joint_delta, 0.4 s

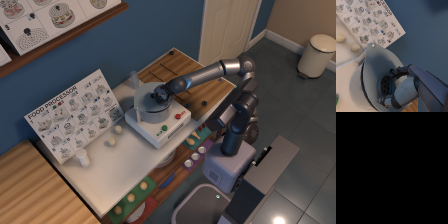R joints 146 36 57 116 -86 -65 72, 474 -55 214, 1 -4 -100, 100 1 1, 48, tips 12 9 105, 20 70 105, 5 70 105, -8 36 47. Torso joints 628. Base. Camera -143 554 1257, 41 -44 -80, -73 -69 0

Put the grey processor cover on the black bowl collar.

R496500492510487509514485t503531493i498482497m500487497r500499501 B500500500
